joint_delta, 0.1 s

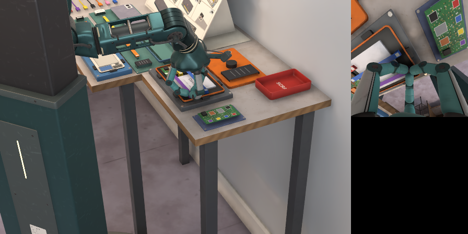R joints 52 -14 109 28 -66 134, 281 -182 21, 0 0 -100, -98 18 0, 6, tips 0 -12 136, 9 5 135, -11 6 137. Torso joints 770. Base. Camera -898 -744 836, 74 38 -56, 44 -90 -4

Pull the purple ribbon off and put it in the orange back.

R500500504499497502494t500506495i493496494m509494493 B500500500
